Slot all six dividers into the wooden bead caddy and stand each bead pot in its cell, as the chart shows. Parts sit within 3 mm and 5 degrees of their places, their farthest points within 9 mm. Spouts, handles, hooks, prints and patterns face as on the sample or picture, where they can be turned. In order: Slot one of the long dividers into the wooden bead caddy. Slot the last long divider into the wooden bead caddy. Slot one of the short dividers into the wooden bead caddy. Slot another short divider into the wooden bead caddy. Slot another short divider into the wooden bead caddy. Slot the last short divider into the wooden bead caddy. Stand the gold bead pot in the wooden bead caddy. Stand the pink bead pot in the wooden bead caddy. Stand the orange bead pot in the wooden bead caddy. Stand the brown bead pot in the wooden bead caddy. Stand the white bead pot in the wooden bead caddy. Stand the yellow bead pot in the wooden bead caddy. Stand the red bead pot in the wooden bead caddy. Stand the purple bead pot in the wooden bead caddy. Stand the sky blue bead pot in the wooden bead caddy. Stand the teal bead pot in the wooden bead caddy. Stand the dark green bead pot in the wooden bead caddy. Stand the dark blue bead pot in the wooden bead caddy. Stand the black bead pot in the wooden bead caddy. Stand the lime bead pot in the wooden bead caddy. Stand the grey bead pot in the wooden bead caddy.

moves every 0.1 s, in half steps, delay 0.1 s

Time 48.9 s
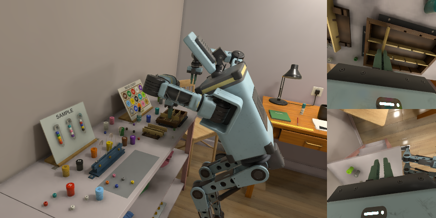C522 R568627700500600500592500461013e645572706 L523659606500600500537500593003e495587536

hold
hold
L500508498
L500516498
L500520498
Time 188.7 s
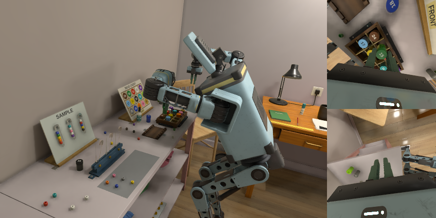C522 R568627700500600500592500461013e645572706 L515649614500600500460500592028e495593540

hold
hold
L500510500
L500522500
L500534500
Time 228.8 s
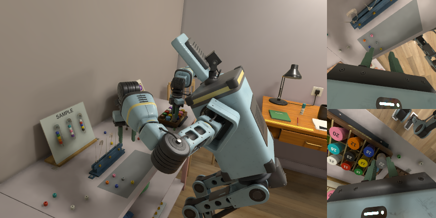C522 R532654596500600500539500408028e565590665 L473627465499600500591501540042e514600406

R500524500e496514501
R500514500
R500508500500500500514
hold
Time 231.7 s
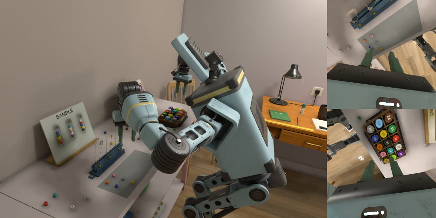C522 R539622618500600500419500558042e596573670 L473627465499600500591501540042e514600406

R514500546500592500500
R516502546500592500500
R516502544500594500500
R516502544500594500500
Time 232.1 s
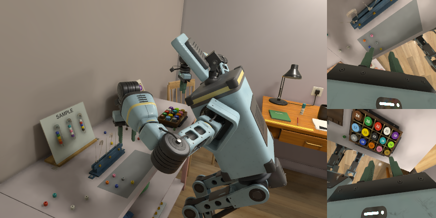C522 R542622628500600500474500597042e605577672 L473627465499600500591501540042e514600406

R516500546500592500500
R514500546500592500500e532526507
R516502546500592500500e525530506
R516502546500592500500
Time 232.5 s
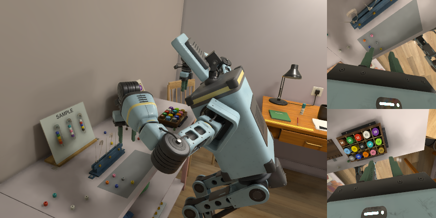C522 R546622638500600500549500587042e613581673 L473627465499600500591501541042e514600406

R517502548500592500500
R517502548500592500500
R517502548500592500500
R517502550500592500500
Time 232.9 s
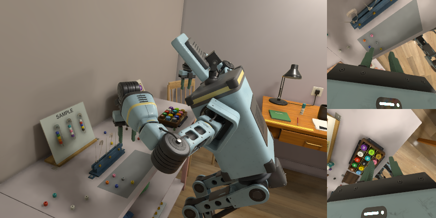C522 R549622649500600499593500537042e619587674 L473627465499600500591501541042e514600406

R517502552502592500500
R518502554502592500500
R520502555500592500500
R520504557500592500500
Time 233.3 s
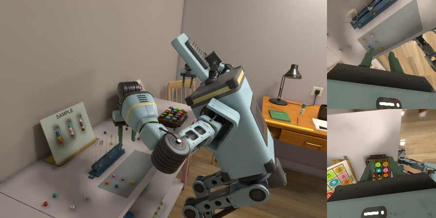C522 R553623660500600500595500470042e624592674 L473627465499600500591501541042e514600406

R521506561500590500500
R521506561502586500500
R520508557502574500500
R517510552502558500500
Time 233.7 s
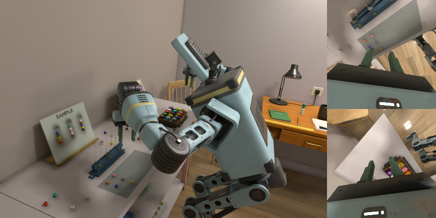C522 R558624673500600500558500418042e628598674 L473627465499600500591501541042e514600406

R513514540500534500500
R511516527500514500500
R506512513
R501504504
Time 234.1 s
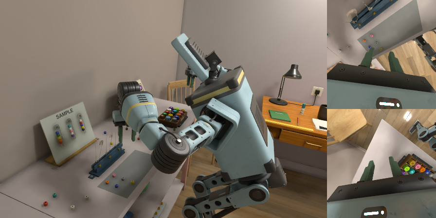C522 R560627680500600499538500408042e630603673 L473627465499600500591501541042e514600406

hold
hold
hold
hold
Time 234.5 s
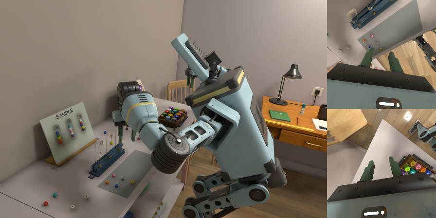C522 R560627681500600500538500408042e630603673 L473627465499600500591501541042e514600406

hold
hold
hold
hold
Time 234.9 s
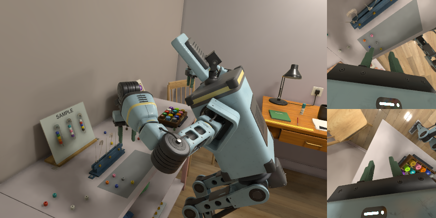C522 R560627681500600500538500408042e630603673 L473627465499600500591501540042e514600406

hold
hold
hold
hold
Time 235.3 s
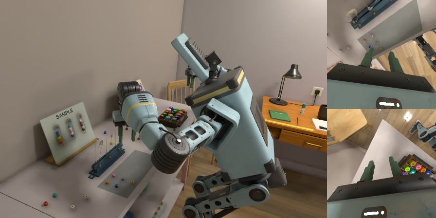C522 R560627681500600500538500408042e630603673 L473627465499600500591501540042e514600406

done
